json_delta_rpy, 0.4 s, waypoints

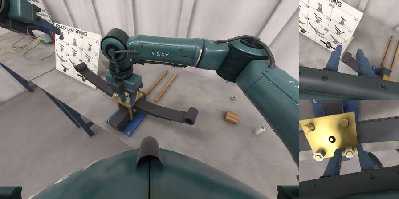R 400 83 152, 0 0 -100, -45 -89 0, 34. L 544 335 351, 74 -14 -66, -18 -98 0, 32. Base. Head 0 48. Camera 108 0 482, 67 0 -74, 0 -100 0

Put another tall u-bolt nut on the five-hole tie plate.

{"right": {"position": {"x": 1.8, "y": -4.1, "z": 33.7}, "rotation": {"roll": 0.0, "pitch": 0.2, "yaw": 0.0}}, "base": {"forward": -0.1, "left": 0.0, "turn_left": 0.0}, "head": {"pan": 0.0, "tilt": -0.1}}
